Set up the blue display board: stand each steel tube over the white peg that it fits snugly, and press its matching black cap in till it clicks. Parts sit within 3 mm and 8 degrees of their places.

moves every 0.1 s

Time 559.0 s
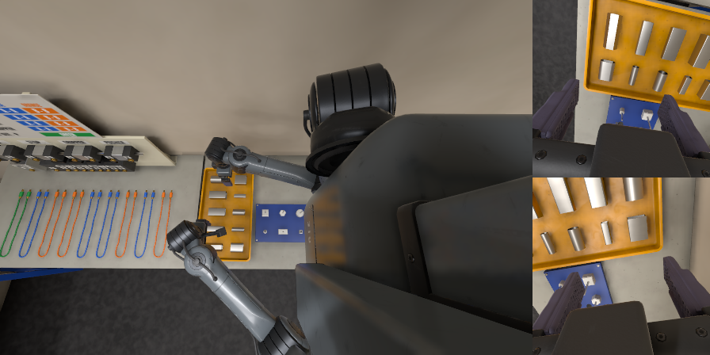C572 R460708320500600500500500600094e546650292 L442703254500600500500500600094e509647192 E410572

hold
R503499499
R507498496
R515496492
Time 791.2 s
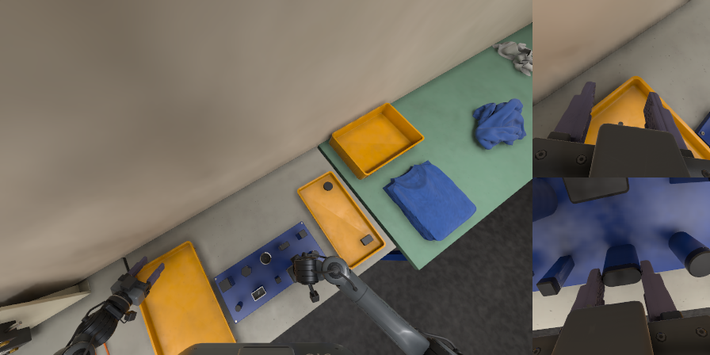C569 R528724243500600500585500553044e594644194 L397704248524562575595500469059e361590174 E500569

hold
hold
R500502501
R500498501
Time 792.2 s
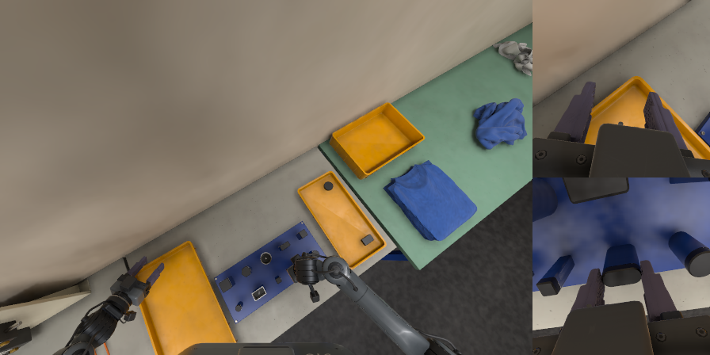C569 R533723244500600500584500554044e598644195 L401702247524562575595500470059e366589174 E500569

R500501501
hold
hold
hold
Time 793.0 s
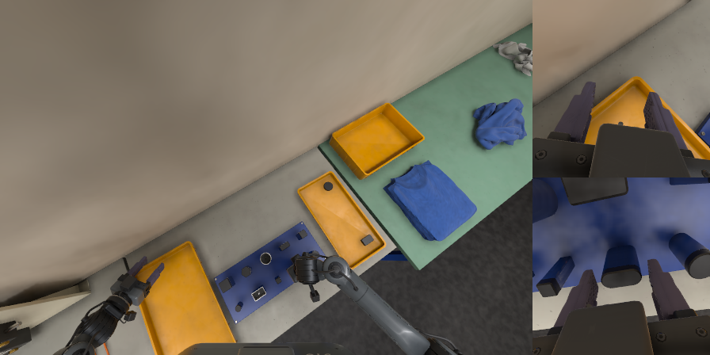C569 R533723244500600500584501554060e598643195 L401703247524562575595500470059e366589174 E500569

R501485503
R502475510
R507468518
R514474527500500499500
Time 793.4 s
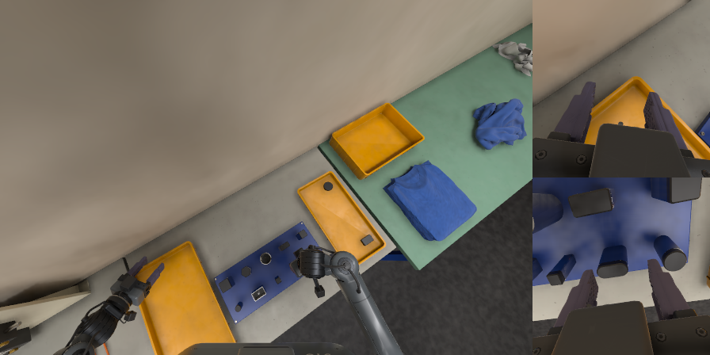C569 R534713249499600500584501554060e580646182 L402703247524562575595500470059e366589174 E500569

R519483534500501499504
R522491542
R523497546
R524499548
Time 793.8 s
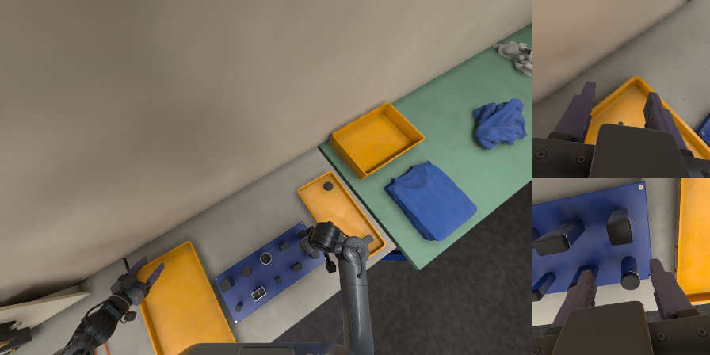C569 R544708268499600499585501553064e556649187 L401703247524562575595500470059e366589174 E500569

R524499549
R524499549
R523499549
R523499548
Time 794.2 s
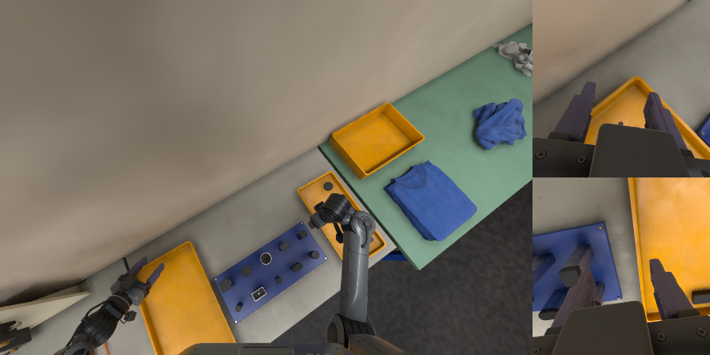C569 R553708287499600499585501553064e553651206 L401703247524562575595500470059e366589174 E500569

R524499548501500499500
R524499548
R524500548
R523506548
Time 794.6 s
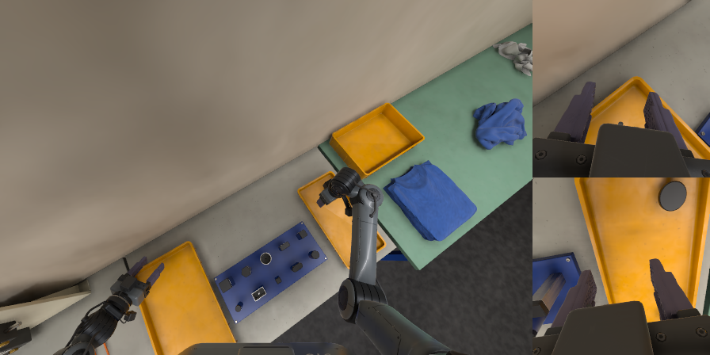C569 R565709311500600500585500553064e562650226 L401703247524562575595500470059e366589174 E500569

R522513547
R521523543
R518532537500501500500
R515535528
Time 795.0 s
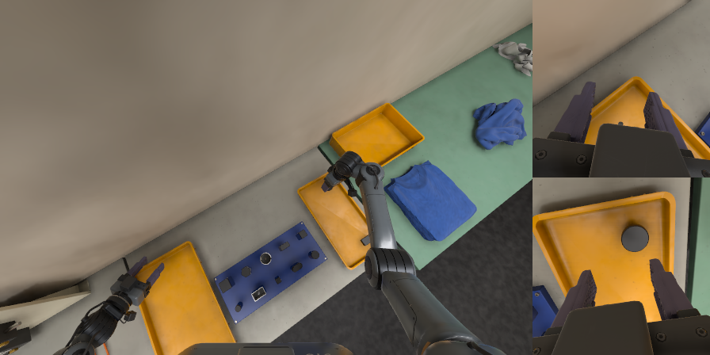C569 R573720329500600499585501552064e578642246 L402703247524562575595500470059e366589174 E500569

R511533520
R506525511502500500500
R502515505
R500508501
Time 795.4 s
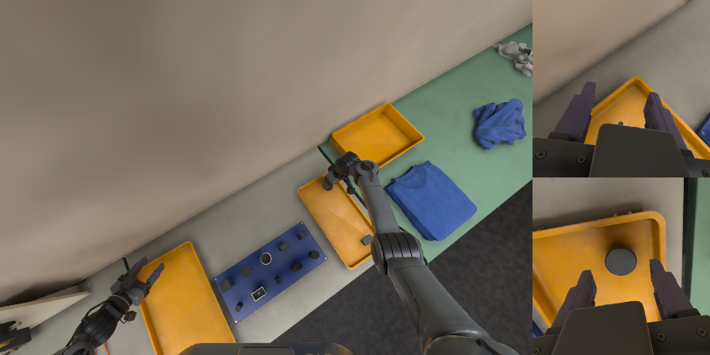C569 R576729334500600500585500552064e581636255 L401703247524562575595500470059e366589174 E500569

hold
hold
hold
R499507499500500500494
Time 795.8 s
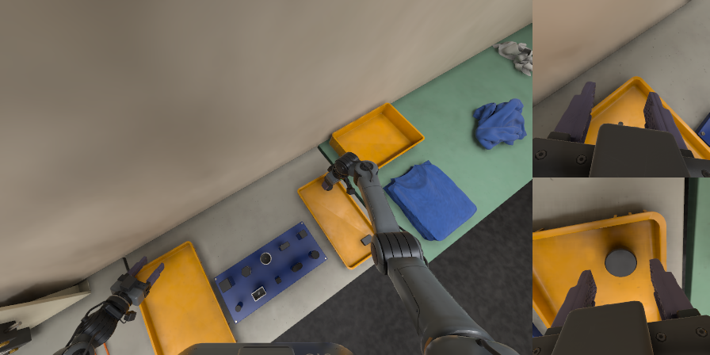C569 R576730334500600500585500552064e581636255 L401703247524562575595500470059e366589174 E500569

R499513498
R499517498
R500518500
R500513501
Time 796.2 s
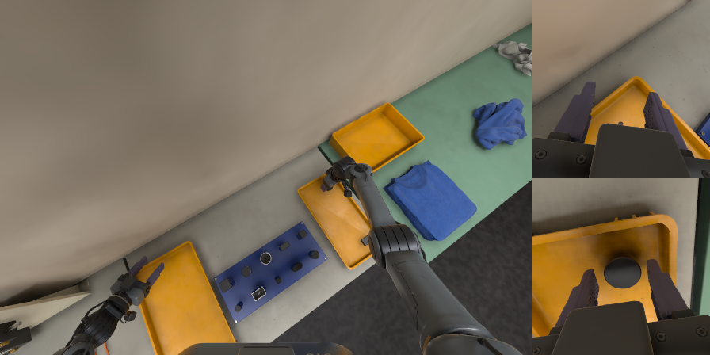C569 R576737333500600500585500552058e579633259 L401703247524562575595500470059e366589174 E500569

R500508500
R501504499
hold
R500500500
R500500500500500500460
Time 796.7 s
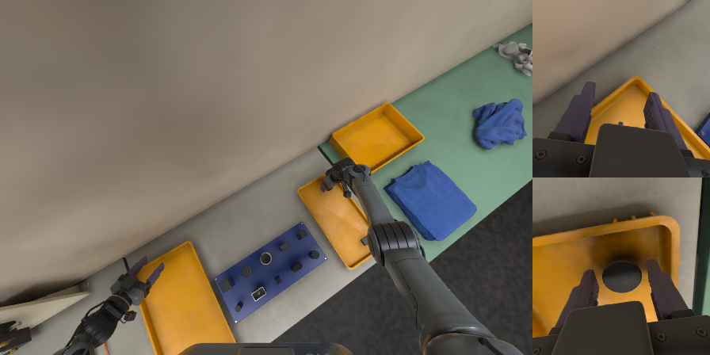C569 R576739333500600500585500552058e578632261 L401703247524562575595500470059e366589174 E500569

R500500500500500500460
R500500500500500500460
hold
R500500500500500500460
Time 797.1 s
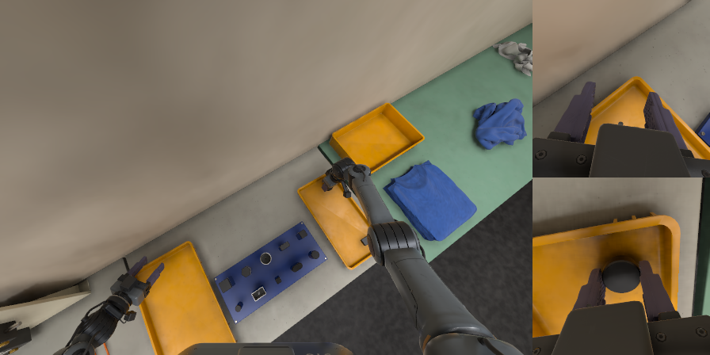C569 R576739333500600500585500552042e578632261 L401703247524562575595500470059e366589174 E500569

R500500500500500500490
R500500500500500500490
R500500500500500500490
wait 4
R500494500
R499486500
R497474497
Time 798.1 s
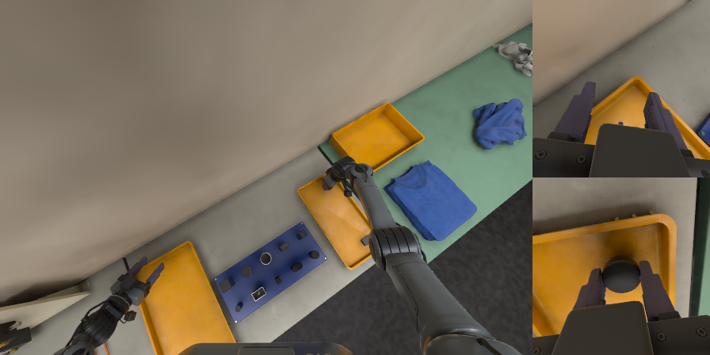C569 R576734333500600500585500552042e579634258 L401703247524562575595500470059e366589174 E500569

R494464494
R489458488499500500500
R483457483
R477461476
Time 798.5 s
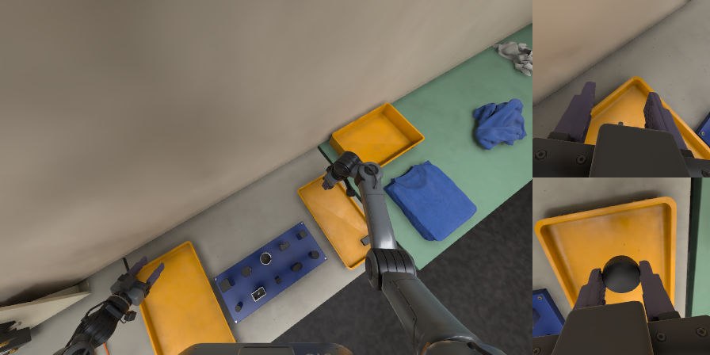C569 R570716327500600501585499552042e578642246 L401703248524562575595500470059e366589174 E500569

R472469470
R468481465
R465492462
R464498461
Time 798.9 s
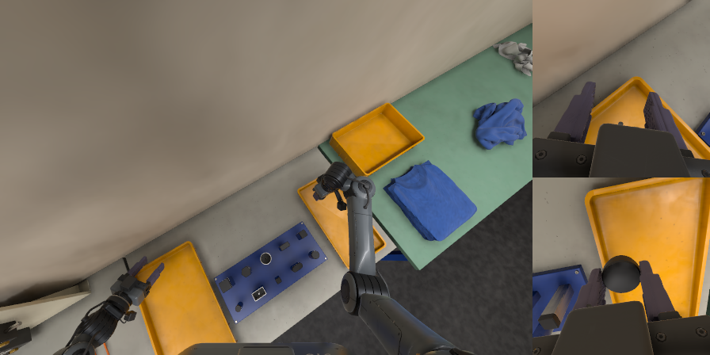C569 R556708311500600500585500552042e564649231 L401703247524562575595500470059e366589174 E500569

R463500461
R463500461
R463500461
R463501461
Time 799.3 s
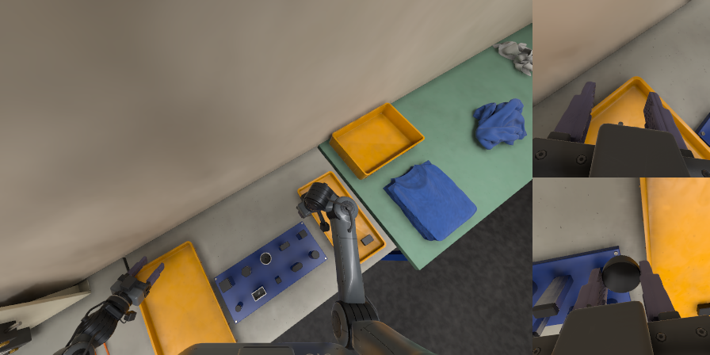C569 R540708294501600500585499552042e557651215 L401703247524562575595500470059e366589174 E500569

R464501462e495501471
R465500462e498500474
R464500462e503499476
R464500461e507499479
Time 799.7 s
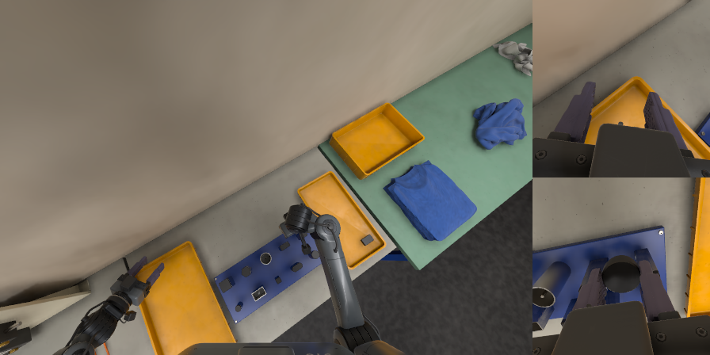C569 R524708276501600500585499552042e557651202 L401703247524562575595500470059e366589174 E500569

R465500462e509499483
R465500463500499501500e510499487
R466500464
R471501468
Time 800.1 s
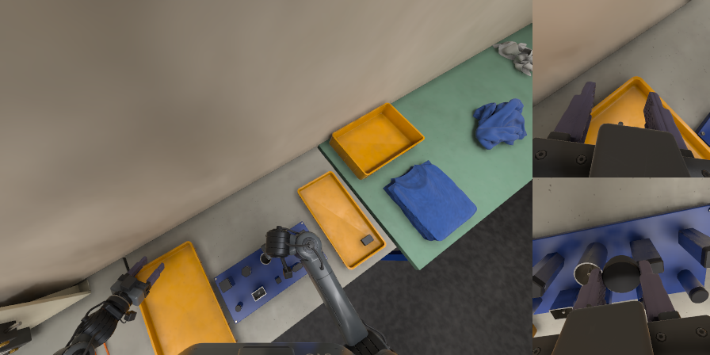C569 R509708260500600500585500553042e562651197 L401703247524562575595500470059e366589174 E500569

R476501474499500500500
R482502481
R487505487
R493506492
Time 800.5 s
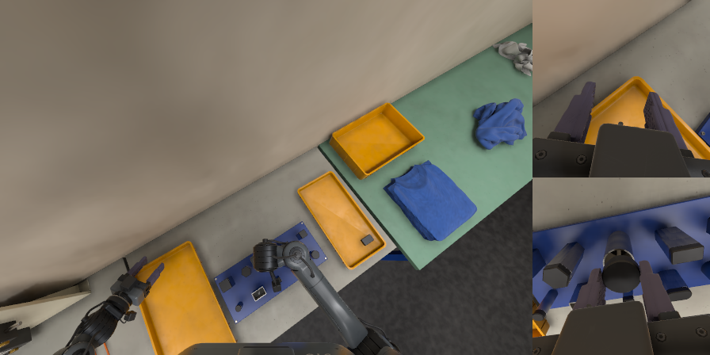C569 R502710252501600500585500553042e565651198 L401703247524562575595500470059e366589174 E500569

R497505497
hold
R500501500
hold
hold
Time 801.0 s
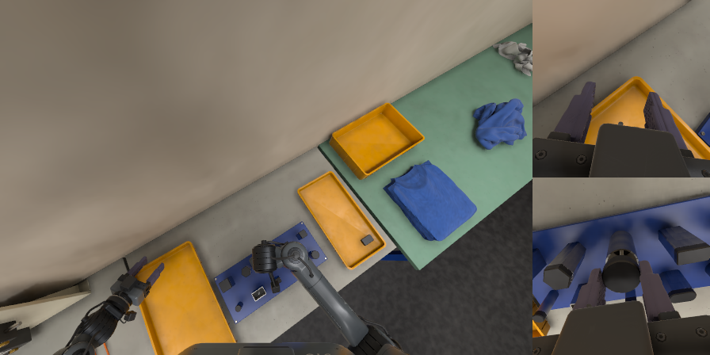C569 R501711252500600500585500553042e566651199 L401703247524562575595500470059e366589174 E500569

R501503500501499500500
R501507499
R501507499
R501506499
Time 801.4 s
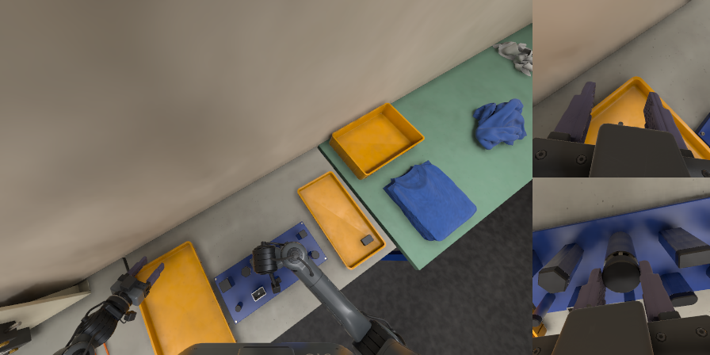C569 R502713251500600501584499554042e569652202 L401703247524562575595500470059e366589174 E500569

R500506499
R500505501
R500505501
R500507500
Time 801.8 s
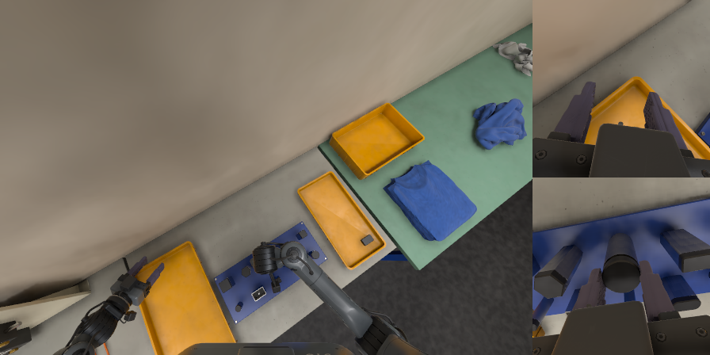C569 R502716251500600500584499554042e571652204 L401703247524562575595500470059e366589174 E500569

R500508500
R500507501
R500506500
hold
hold
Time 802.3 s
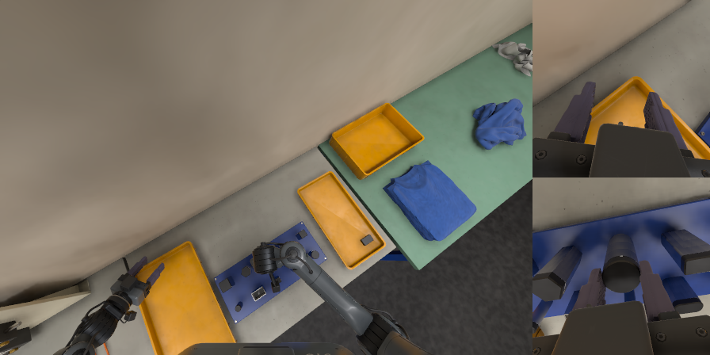C569 R502717251500600500584500554042e572652206 L402703247524562575595500470059e366589174 E500569

hold
R500502500
R500498500
R500497500
R500496500
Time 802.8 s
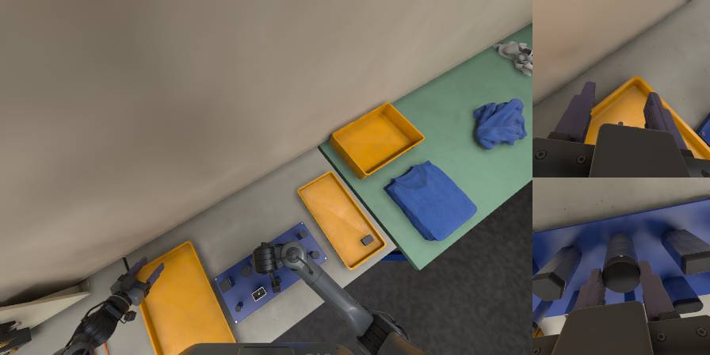C569 R502717251500600500584500554042e572652205 L401702247524562575595500470059e366589174 E500569

hold
hold
R500498500
R500500500500500500516
R500501500
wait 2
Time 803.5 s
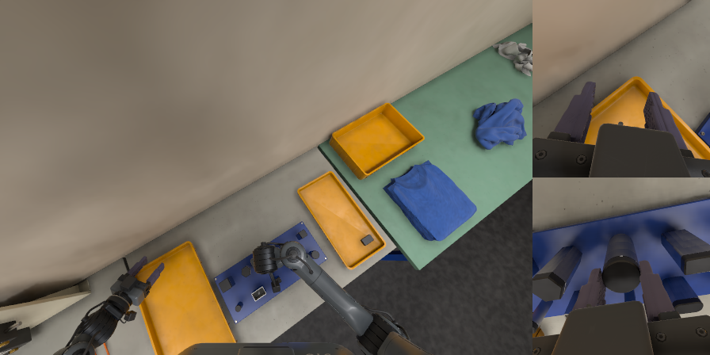C569 R502717251500600500584500554042e572652205 L401703247524562575595500470059e366589174 E500569

hold
hold
hold
hold
R500494500
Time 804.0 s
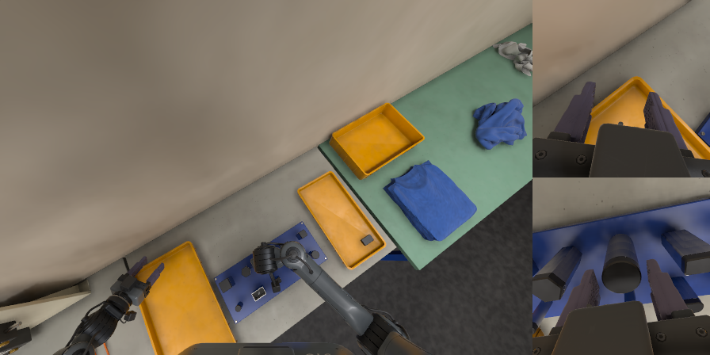C569 R502717251500600500584500554058e572652206 L401703247524562575595500470059e366589174 E500569

R500489500
R501486500
R506487501
R514492502
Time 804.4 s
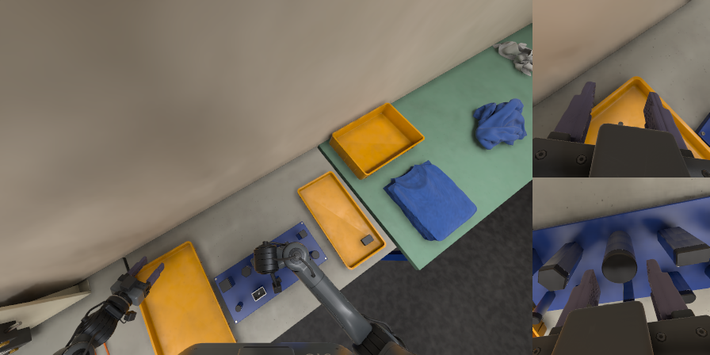C569 R503712251500600500585500553058e569651199 L401703247524562575595500470059e366589174 E500569

R520497503
R515500503
Re509499497
hold
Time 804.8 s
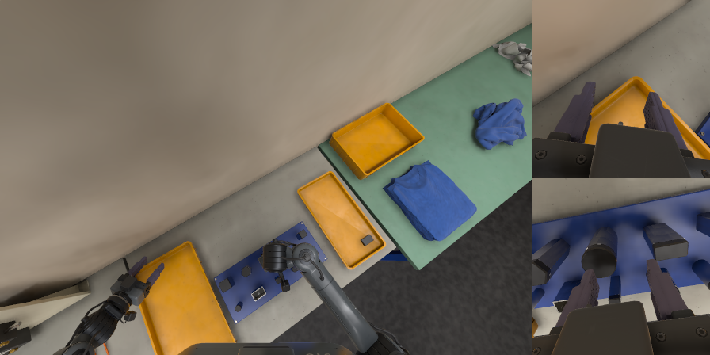C569 R508711253500600500584500554058e571651195 L401703248524562575595500470059e366589174 E500569

Re511499498
hold
Re511498500
hold
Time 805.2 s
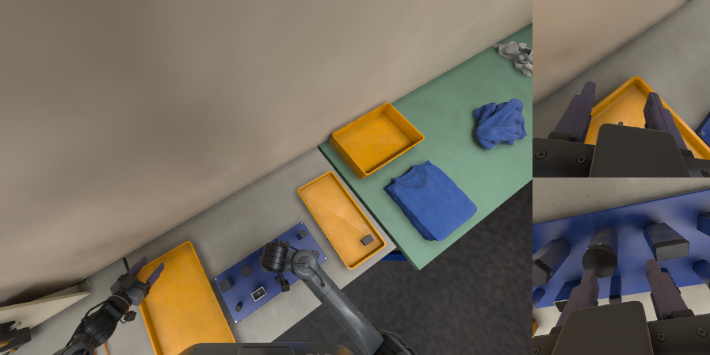C569 R508711253500600500584500553058e575650195 L401702247524562575595500470059e366589174 E500569

R501500500500500500506e510499501
R512500502
R531500504
R544500507
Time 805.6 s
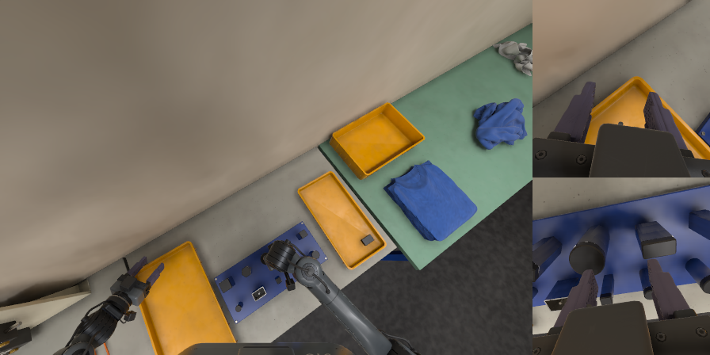C569 R515711254500600500584500554064e579649191 L401702247524562575595500470059e366589174 E500569

R549500509
R551500509
R552500509501501500500
R552500510
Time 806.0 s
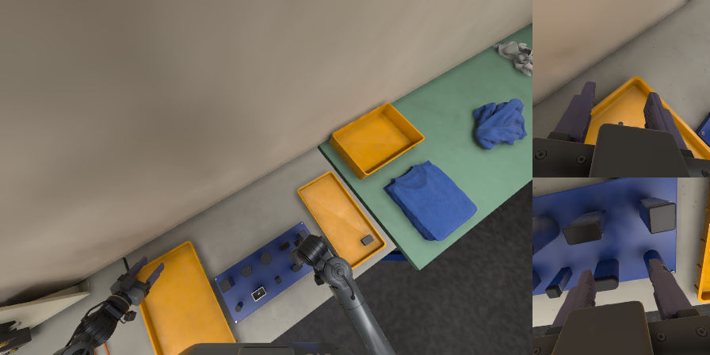C569 R537711258500600500585500553064e577645178 L401702247524562575595500470059e366589174 E500569

R551500510
R551500510
R552500510
R552500510
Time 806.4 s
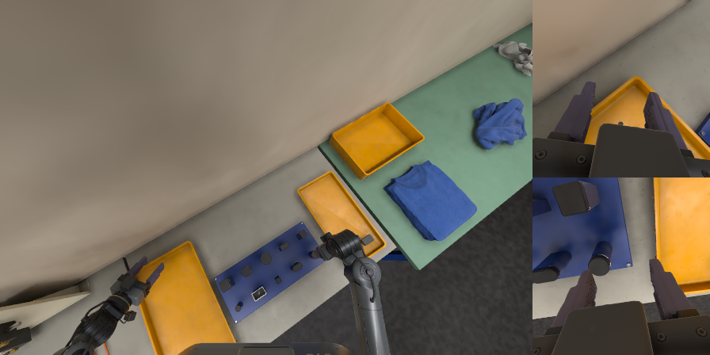C569 R558711261499600500585500553064e562645174 L401702247524562575595500470059e366589174 E500569

R552500510
R552500510
R551500510
R551502511
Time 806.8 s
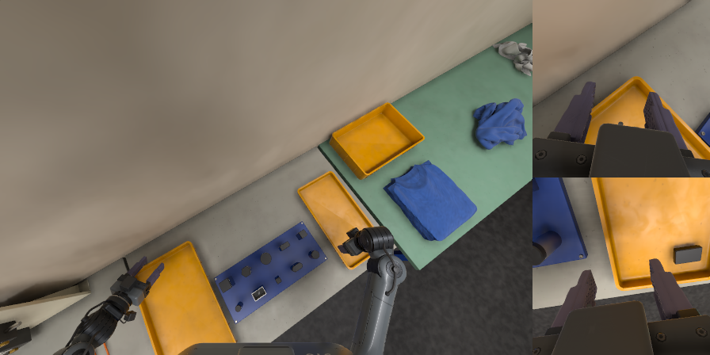C569 R584711266499600501585500553064e550647185 L401702247524562575595500470059e366589174 E500569

R551505511
R548513510
R543524509
R535530507499501499500
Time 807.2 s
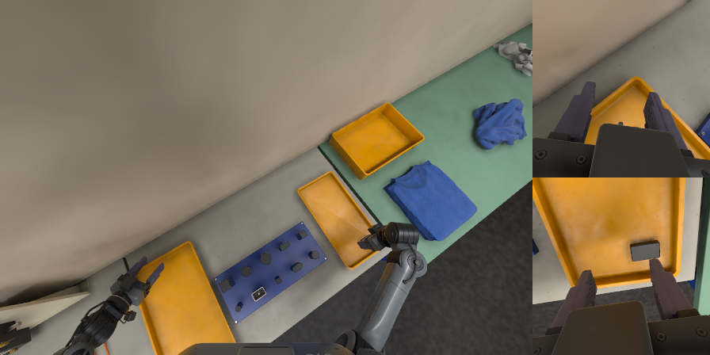C569 R605718270499600501585500553064e557651197 L401702247524562575595500470059e366589174 E500569

R526532506
R515527504
R507518502501500500500
R501510501
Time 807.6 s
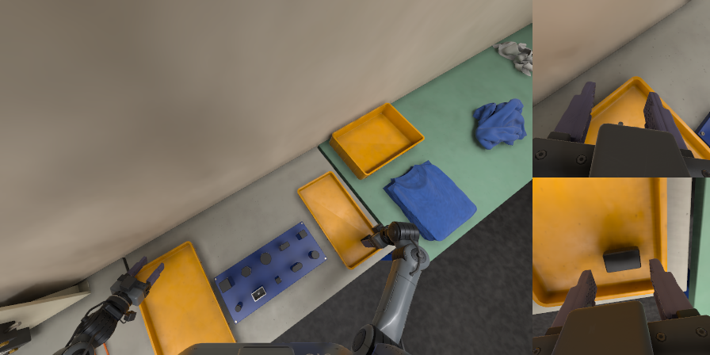C569 R613729271500600500585500552064e568651199 L401703247524562575595500470059e366589174 E500569

hold
R500500500
hold
hold
R500504499
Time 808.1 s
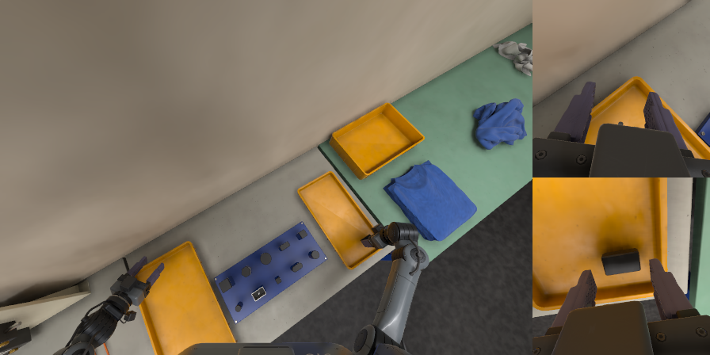C569 R613730272500600500585500552064e569651199 L401702247524562575595500470059e366589174 E500569

R501510498500501500500
R501515499
R500517500
R500514500
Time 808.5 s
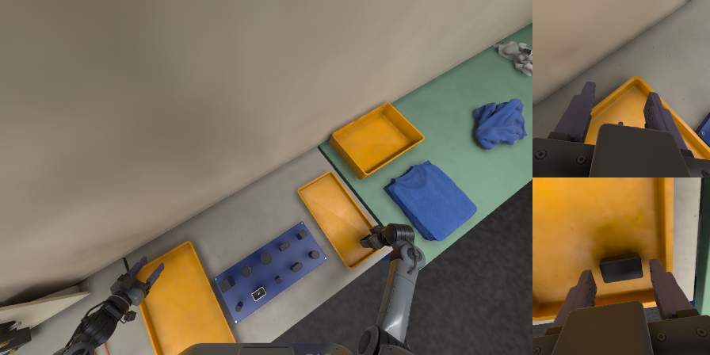C569 R613735271500600500586500551064e572651199 L401702247524562575595500470059e366589174 E500569

R500510499
R500506500
hold
hold
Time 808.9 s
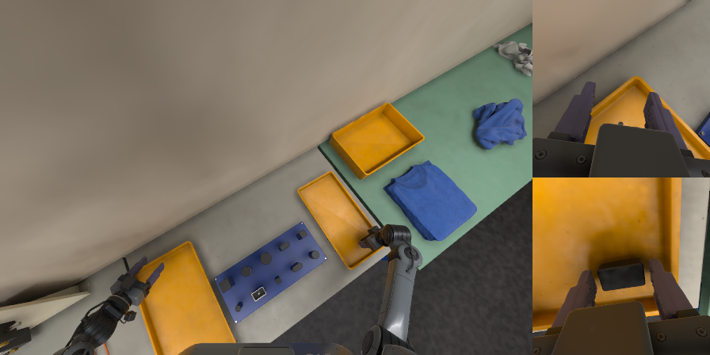C569 R613739271500600500586500551064e573651199 L401702247524562575595500470059e366589174 E500569

R500499500500500500460
R500500499500500500460
R500500500500500500460
R500500500
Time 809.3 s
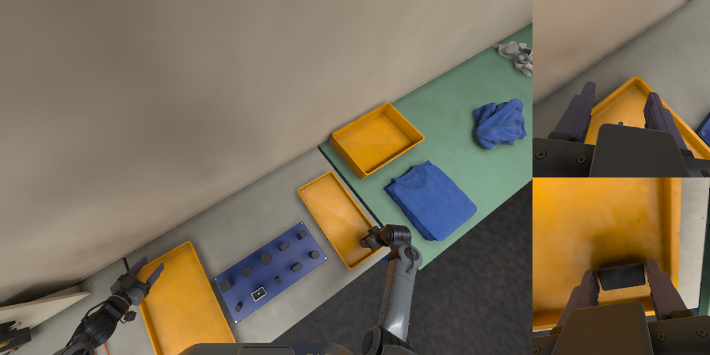C569 R613739271500600500586500551057e573651199 L401702247524562575595500470059e366589174 E500569

R500500500500500500460
R500500500500500500490
R500500500500500500490
R500500500500500500490
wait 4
R500494500
R500485500
